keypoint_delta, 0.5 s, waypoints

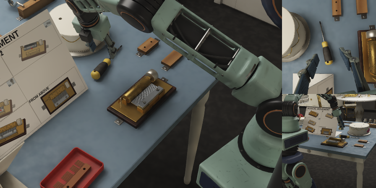R -119 957 1102, 14 93 33, 90 2 -44, 64. Base. Camera 1859, 1 73 68, 100 -1 0

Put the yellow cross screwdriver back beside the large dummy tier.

R529439469479501509524500486
